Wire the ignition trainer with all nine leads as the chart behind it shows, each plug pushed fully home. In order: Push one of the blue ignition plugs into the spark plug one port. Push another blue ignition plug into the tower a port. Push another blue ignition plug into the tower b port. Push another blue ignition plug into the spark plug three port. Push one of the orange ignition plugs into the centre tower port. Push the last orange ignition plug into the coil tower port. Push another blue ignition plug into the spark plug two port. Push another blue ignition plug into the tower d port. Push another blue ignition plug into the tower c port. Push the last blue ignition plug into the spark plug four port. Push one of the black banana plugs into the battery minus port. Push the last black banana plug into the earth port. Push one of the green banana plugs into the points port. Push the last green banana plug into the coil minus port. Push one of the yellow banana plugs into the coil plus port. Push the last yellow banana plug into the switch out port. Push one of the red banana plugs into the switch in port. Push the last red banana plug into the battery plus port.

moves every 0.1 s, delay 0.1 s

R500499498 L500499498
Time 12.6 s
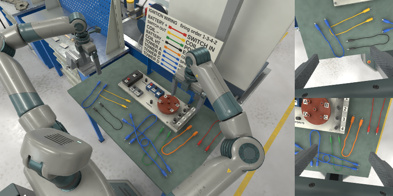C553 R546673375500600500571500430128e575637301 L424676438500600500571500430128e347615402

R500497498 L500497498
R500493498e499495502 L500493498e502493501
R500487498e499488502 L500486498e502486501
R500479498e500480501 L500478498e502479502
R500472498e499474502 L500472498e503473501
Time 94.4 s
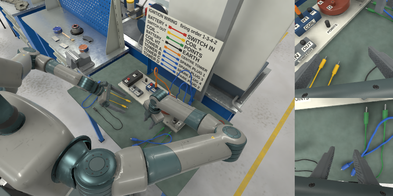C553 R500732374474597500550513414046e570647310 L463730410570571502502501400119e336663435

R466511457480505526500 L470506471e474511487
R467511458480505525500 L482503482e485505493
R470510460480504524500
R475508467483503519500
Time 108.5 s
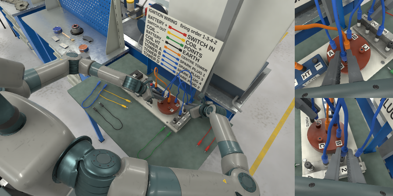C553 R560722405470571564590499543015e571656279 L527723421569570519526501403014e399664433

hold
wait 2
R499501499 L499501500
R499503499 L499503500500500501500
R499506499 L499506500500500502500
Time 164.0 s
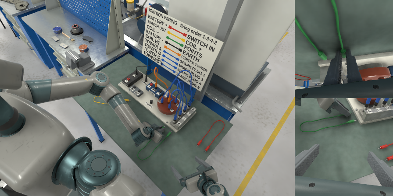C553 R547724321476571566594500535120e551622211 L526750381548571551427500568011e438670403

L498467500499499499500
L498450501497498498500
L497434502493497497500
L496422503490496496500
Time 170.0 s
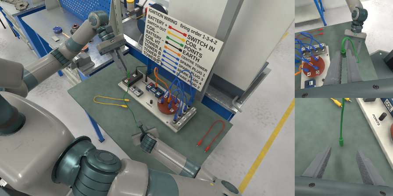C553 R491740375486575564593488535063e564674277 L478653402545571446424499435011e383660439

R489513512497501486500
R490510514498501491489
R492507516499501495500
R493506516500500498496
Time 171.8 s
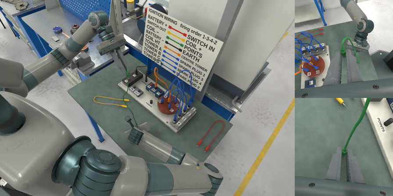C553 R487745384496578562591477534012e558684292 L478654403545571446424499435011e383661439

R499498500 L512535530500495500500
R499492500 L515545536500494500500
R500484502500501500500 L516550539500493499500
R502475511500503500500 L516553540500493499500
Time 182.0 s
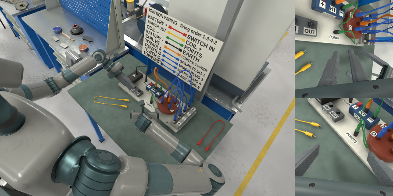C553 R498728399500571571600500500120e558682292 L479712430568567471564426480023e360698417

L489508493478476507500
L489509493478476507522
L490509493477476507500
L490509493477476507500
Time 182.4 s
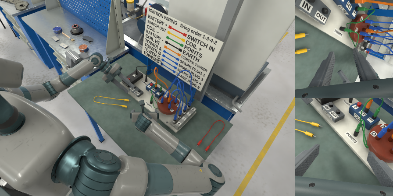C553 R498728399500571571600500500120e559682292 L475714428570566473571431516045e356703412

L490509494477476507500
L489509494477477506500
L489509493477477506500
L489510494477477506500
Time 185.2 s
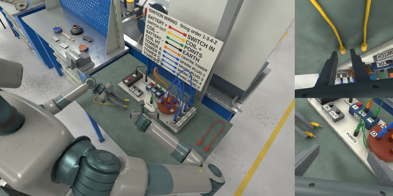C553 R498728399500571571600500500120e558682292 L465749423576561479526500596030e347720385

hold
hold
hold
hold
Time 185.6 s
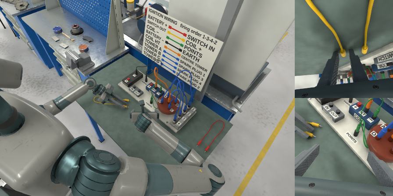C553 R498728399500571571600500500120e558682292 L465749423576561479526500596025e347720385

L499501499501500501475
hold
L499501498
L499501498500500500500
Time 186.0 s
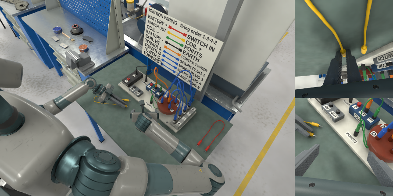C553 R498728399500571571600500500120e558682292 L465749423576562480526500597011e347720385

hold
hold
hold
L499494498
L499485498
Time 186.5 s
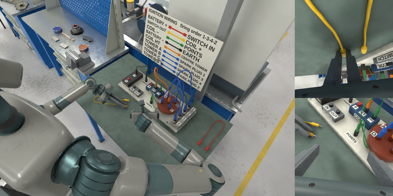C553 R498728399500571571600500500120e558682292 L465749423576561480526500597011e347720385

L500467498501501500500
L499449498503502500500
L498433497507505499500
L497422494510508498500
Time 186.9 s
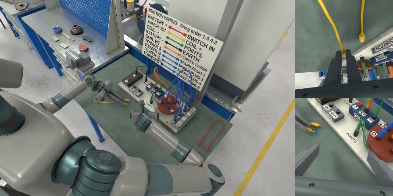C553 R498728399500571571600500500120e558682292 L465736423576562480528497596011e346718389

L497416492514511498500
L495414490518514498500
L494413489522517497500
L493413488524519497500
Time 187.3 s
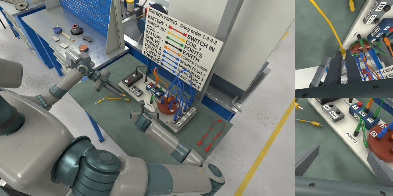C553 R498728399500571571600500500120e559682292 L464713421575564482538482591011e347712398

L492412488525520497500
L491412489526521497500
L490413491526521497500
L489414492526522497500
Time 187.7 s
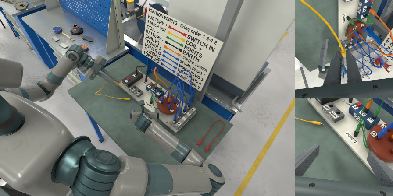C553 R498728399500571571600500500120e558682292 L461681417573566484556454569011e352696418

L488420493525522498500
L488428495525522498500e519444540
L487444496525522498500e514454529
L487460498525522498500
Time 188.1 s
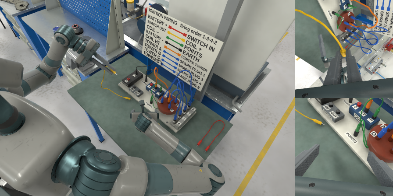C553 R498728399500571571600500500120e558682292 L458658416571569486568437538011e357678432

L486477500526522498500
L486488502525522499500
L485496505525522499500
L485499506525522499500
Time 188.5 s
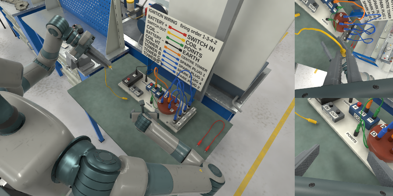C553 R498728399500571571600500500120e558682292 L453653417570571488572430502011e356671435

L485500508525522499500e474484504
L485500509525522500500e473483504
L485500510524522500500e474483503
R499498499 L485500511524523500500e480489501
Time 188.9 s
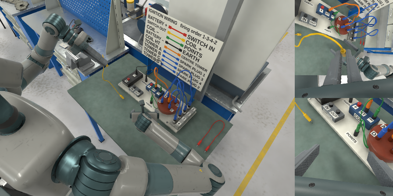C553 R498728399500571571600500500120e558682292 L449653419568573491568433470011e350668436

R500491499 L485500513524523500500
R498482500 L486500515524523501500
R493471506 L487500516524523501500
R483466512e498493533 L488500516524523501500
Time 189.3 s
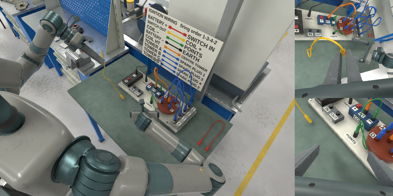C553 R497723399500571571600500500120e559681294 L445653425566575494554447434011e343664437

R468473521e487503549 L489500516524523501500
R454486527e474514559 L490499517524524501500
R442504523 L492499517523524502500
R435517516 L493499517523524502500
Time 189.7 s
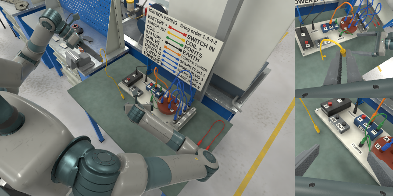C553 R488717406499571571600500500120e556682305 L442653430564577497537465414011e340662437

R431527506 L495499515522522502500
R429531498e445542529 L496499513520521502500
R431533495e445539523 L497499511518518502500
R435532496e447535519 L498499509514515501500
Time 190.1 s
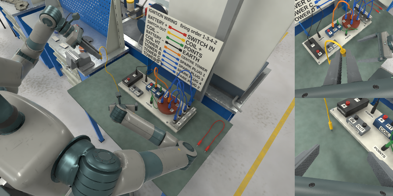C553 R463727409500571570600500500120e536698321 L440653435561579499512490401011e338659437

R447527498 L499499507511511501500
R461520499 L500499505507508501500
R477511499500499500500
L501498499502502500500
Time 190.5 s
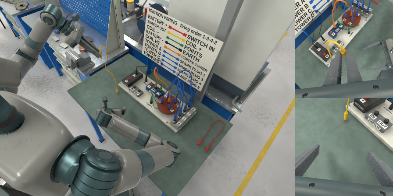C553 R450735409500571570600500500120e525705324 L440654438561579501502499400011e338659437

hold
hold
hold
hold
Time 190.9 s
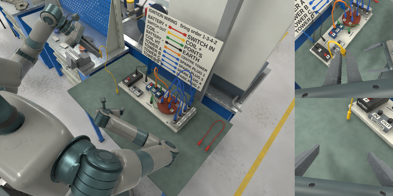C553 R448735409499571570600500501120e523706325 L440653438561579501501500400011e338659438

hold
L501499498
R501500498 L502499498
hold
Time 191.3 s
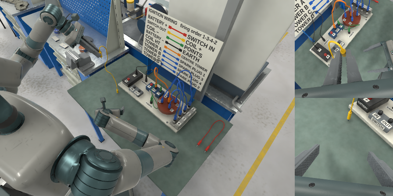C553 R448735409499571570600500501120e523706325 L440653438561579501501500400011e338659437

L502499498
R501499499
hold
hold
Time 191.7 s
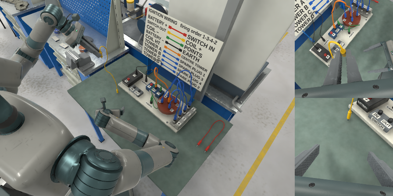C553 R448736409499571570600500501120e523706325 L440653438561579501501500400011e339659438

R501500505500500500495
R501502512500500500483
R501504524
R501507533500500501488e496492518
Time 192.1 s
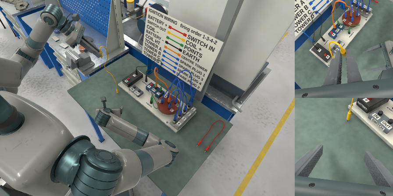C553 R448736411499571570600500501103e523706325 L440653438561579501501500400011e339659438

R501508540499500501500
R501509544499500501487
R501509545
R502509545499500501488
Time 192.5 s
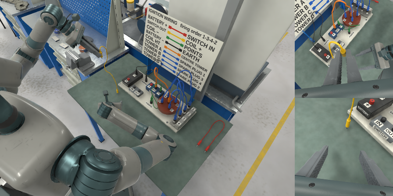C553 R449739424499572570600501501078e521703331 L440653438561579501501500400011e339659438

R502508545e490489524
R502508544499500501487e489488524
R502507541e489488523
R501507537500500501487
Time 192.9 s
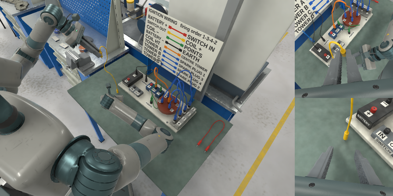C553 R449743441498573568600502501053e516699341 L440653438561579501501500400011e339659438

R500505531500500501500
R500504526500500501495
R500502519
R501501513
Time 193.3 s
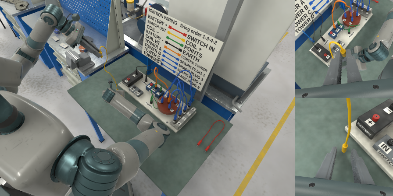C553 R449745450498573568600502501035e513697345 L440653438561579501501500400011e339659438

R501500507
R500499503
hold
R500498499500500500465
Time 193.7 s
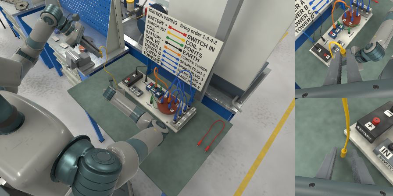C553 R449745452498573568600503501035e512697346 L440653438561579501501500400011e339659438

hold
hold
hold
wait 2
L506503500
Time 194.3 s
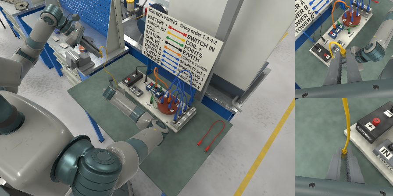C553 R449745452498573568600503501012e512697347 L440653438561579501501500400011e339659438

L515508503
L529517508
L541524513500499500500
R501495499 L550531517
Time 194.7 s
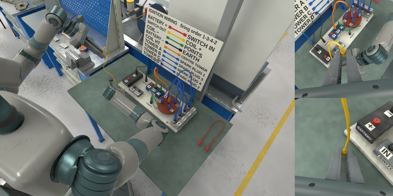C553 R449745452498573568600503501012e512697347 L447658440561579500501500400011e344661438

R501490499 L555535519501498500500
R502482499 L557538519
R505476498500499500500 L557539519502497499500
R512474498501497499500 L557540519
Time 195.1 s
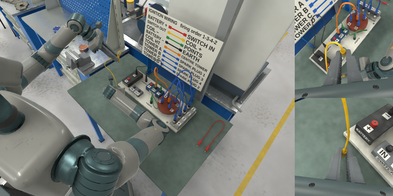C553 R450742452498573568600503501012e512696347 L463668446561580501502500400011e354666438

R520476498501496499500e526483500 L556542519
R528481498501494499500 L556544518501498499500
R534485498501493500500 L555545518501497499500
R536486498501493500500 L553546518
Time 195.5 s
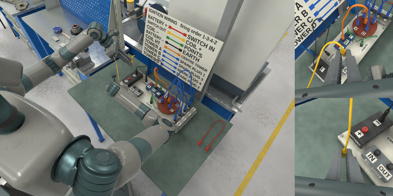C553 R457734452495572569600501506012e522690346 L483684453561579502504500400011e370673435

R537486498501493500500 L551548517501497499500
R537486498501493499500 L548550516
R536486498502492499500 L545554515501497499500
R537488498502492500500 L539557514
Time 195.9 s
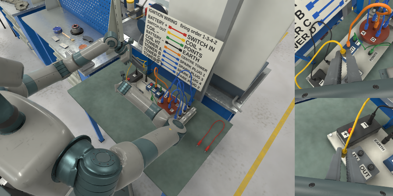C553 R469730452490572569599501514012e533685342 L499700458562579504506500400011e382678431

R537488498502493500500 L532560511502497499500
R537490498502493500500 L522558507
R536492498502493499500e527479486 L513554504
R531496499502494499500 L505542502
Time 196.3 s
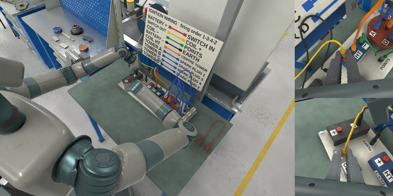C553 R480728451485570569598500521012e540681337 L507716461562578505508501400011e388682427

R524501499501495499500 L501529501
R515505499 L499516500
R508505499
R503504499 L499502499
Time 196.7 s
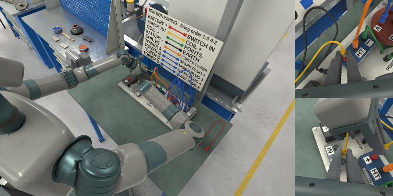C553 R487728451482570569596499526012e546676334 L508726462562578506509501400011e389686423

hold
hold
hold
hold
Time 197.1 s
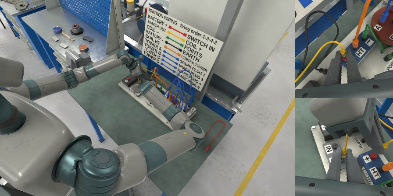C553 R488729451482570569596499527012e546677333 L508726462562578507509501400011e389687423

hold
hold
R498499499 L498498500
hold
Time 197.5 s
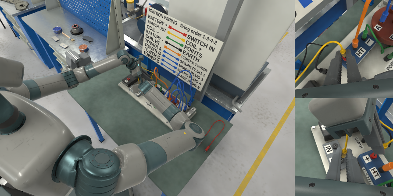C553 R488729451482570569596499526012e546677333 L508726462562578506509501400011e389687423

hold
hold
hold
hold
